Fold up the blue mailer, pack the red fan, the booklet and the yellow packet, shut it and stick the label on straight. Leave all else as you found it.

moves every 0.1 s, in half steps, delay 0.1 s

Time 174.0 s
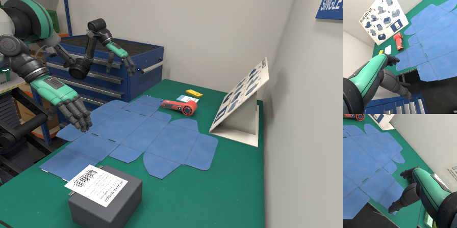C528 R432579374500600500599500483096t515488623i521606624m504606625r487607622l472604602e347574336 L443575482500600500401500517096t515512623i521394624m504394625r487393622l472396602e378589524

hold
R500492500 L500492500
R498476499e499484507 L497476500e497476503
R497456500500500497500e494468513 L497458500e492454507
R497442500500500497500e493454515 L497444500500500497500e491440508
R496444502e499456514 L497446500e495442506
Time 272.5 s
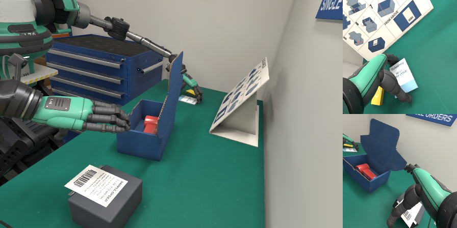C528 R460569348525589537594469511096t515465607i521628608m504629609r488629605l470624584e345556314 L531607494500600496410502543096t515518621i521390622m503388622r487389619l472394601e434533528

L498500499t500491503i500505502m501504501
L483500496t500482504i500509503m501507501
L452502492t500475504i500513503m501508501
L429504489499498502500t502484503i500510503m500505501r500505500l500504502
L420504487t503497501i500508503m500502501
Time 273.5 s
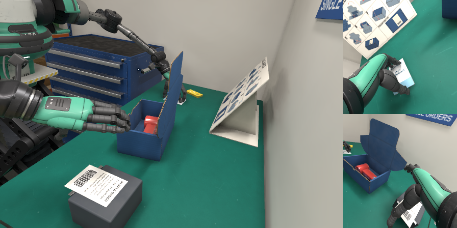C528 R461569348525589537594469511096t515465607i521628608m504629609r488629605l470624584e345556314 L506605490500600497409502542085t514500626i520405627m504396625r488403621l472403606e418523543

L418506488499498504500t501515496i501486496m501497500r500490500l500493496
L516500503500500500500t500511497i501486495m501497500r500491500l500493496
Lt500504499i500493498
Li500499499
Lm500501500
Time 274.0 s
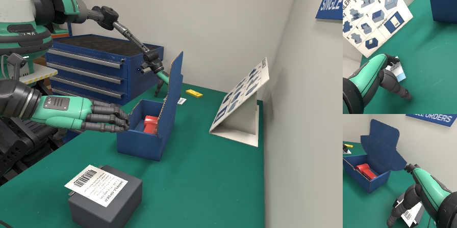C528 R460569348525589537594469511096t515465607i521628608m504629609r488629605l470624584e345556314 L503605489501600496409503541096t515514622i521393624m505392625r488393621l472397603e416523544

Lt500499500
L487502500
R499500502 L448504494500498503500m499502501
R499502502 L409506486502498504500
L390506484501498506500m500504501
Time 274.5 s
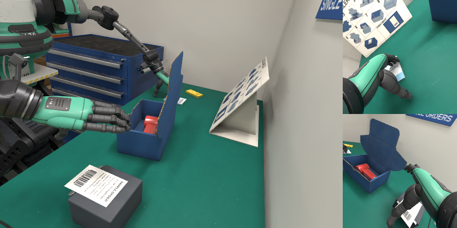C528 R461569349525589537594469511096t515465607i521628608m504629609r488629605l470624584e345556314 L496605488501600496408502540096t515513623i521394623m503389624r488393622l472396603e412519546

R499502502 L394504485m500506502
L410500484m500502500
R500502503 L420500485500498503500m500499500
R502502501 L428502488
R500504503 L432502489
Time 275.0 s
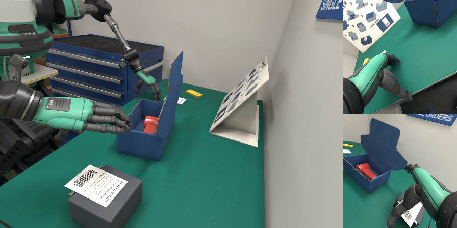C528 R460569349525589537594469511096t515465607i521628608m504629609r488629605l470624584e345556315 L473606485499600497408500538096t515513623i521394623m503394625r488392622l472396603e403511550

L439504490499500502500
R499502502 L448504491m501501500
L468504495
hold
L498504499500500503500
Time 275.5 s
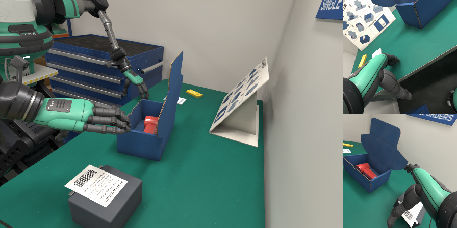C528 R460570349525589537594469511096t515465607i521628608m504629609r488629605l470624584e345556315 L461606483500600497407501538096t515513623i521394623m504391625r488392622l472396603e400508551

Lm501503500
Lm501503501
L500500500500500500500m501504501
hold
hold
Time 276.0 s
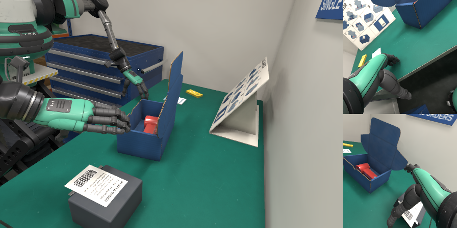C528 R460570349525589537594469511096t515465607i521628608m504629609r488629605l470624584e345556315 L461606483500600497407501538096t515513622i521394623m504393625r488392622l472396603e400508551

hold
Li500501501m500503501r500501500l500499500
Lt500504499i500496499m500498499r500497498l499495496
Lm499497498l500496497
Li500497498m499496498
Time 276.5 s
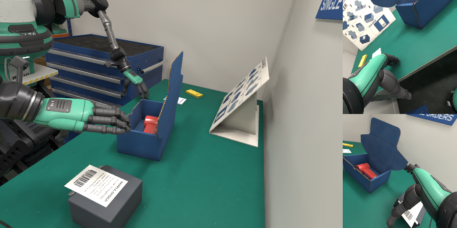C528 R460570349525589537594469511096t515465607i521628608m504629609r488629605l470624584e345556315 L461606483500600497407501538096t515515622i521392623m505393625r488392621l472394601e400508551

Lt500501499
hold
Lt500500499
L496498505499500492500
L491496508497500482500
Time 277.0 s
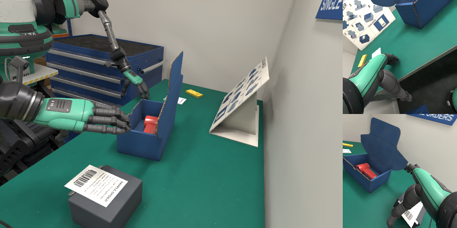C528 R460570349525589537594469511096t515465607i521628608m504629609r488629605l470624584e345556315 L461606483500600497407501538096t515516621i521390622m504390623r487390620l472392599e400508551

R500500500 L488494508494500475500
L488494506493500474500
L492496504495500483500
L497498500498500493500
L500500500
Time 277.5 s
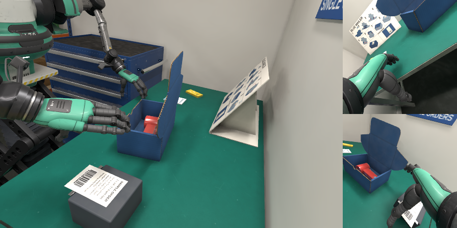C528 R460570349525589537594469511096t515465607i521628608m504629609r488629605l470624584e345556315 L459605484518598492409520537096t515516621i521390622m504390623r487390620l472392599e395506551

hold
hold
L547494509502502504500t500503499i500498499m500497499r500497498l500497498
L596490515502502510500
L621486515503500512500t500502499l500498499
